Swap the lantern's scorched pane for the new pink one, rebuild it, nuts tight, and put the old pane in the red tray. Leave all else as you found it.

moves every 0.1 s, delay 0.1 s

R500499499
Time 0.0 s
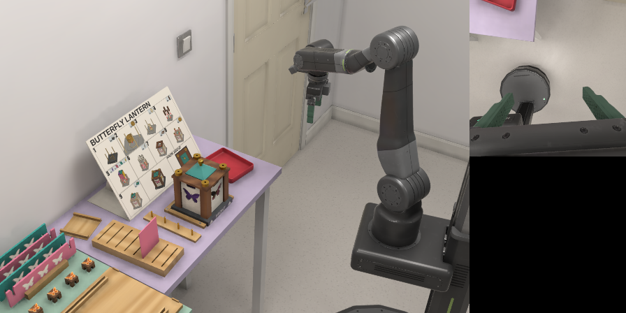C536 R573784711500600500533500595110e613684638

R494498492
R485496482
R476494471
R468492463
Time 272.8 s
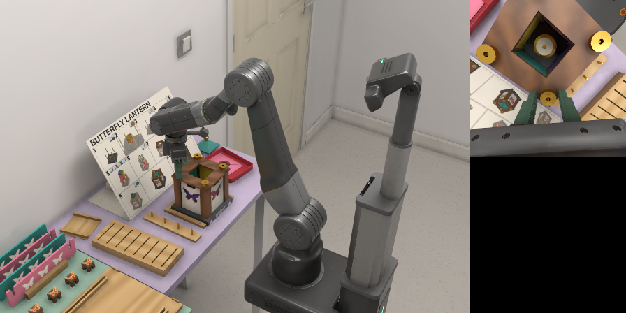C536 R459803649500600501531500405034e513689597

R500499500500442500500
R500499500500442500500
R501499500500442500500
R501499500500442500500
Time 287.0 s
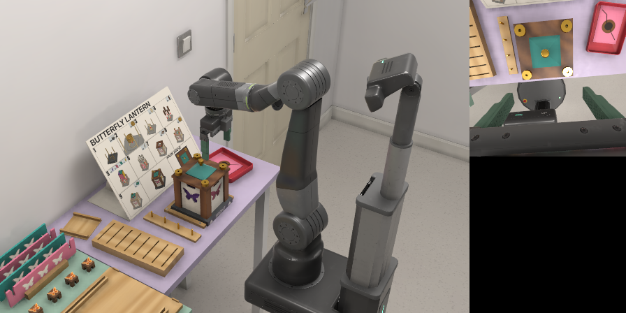C536 R493775643499600501553500585110e548680578

R521498486
R510500494
R503500498
hold
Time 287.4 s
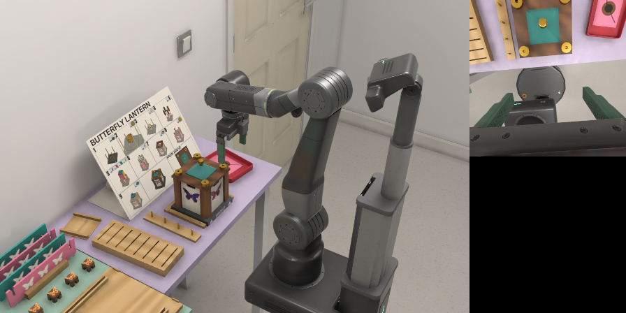C536 R503773637499600501553500585110e557680570

hold
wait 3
R499500500
hold
hold
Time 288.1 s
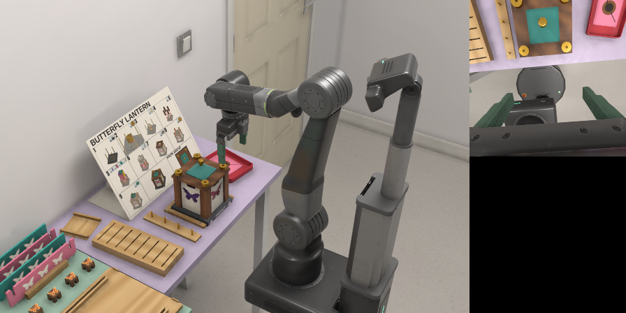C536 R503773637500600500553500585110e557680570

R500500500
hold
hold
R500500500
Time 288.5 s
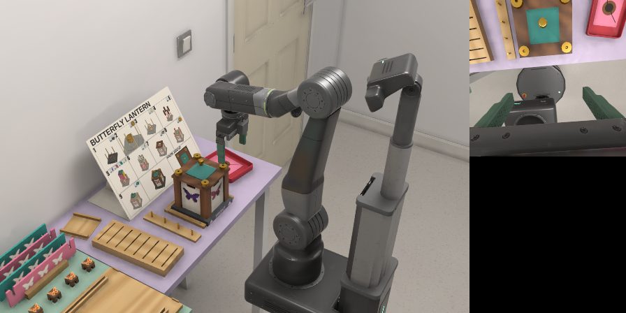C536 R502773637500600500553500585110e557680570

hold
hold
hold
hold
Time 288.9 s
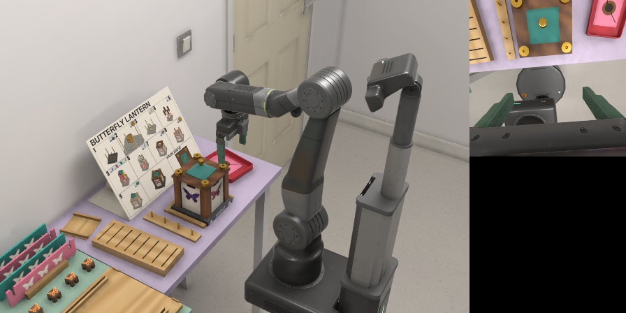C536 R502773637500600500553500585110e557680570

done
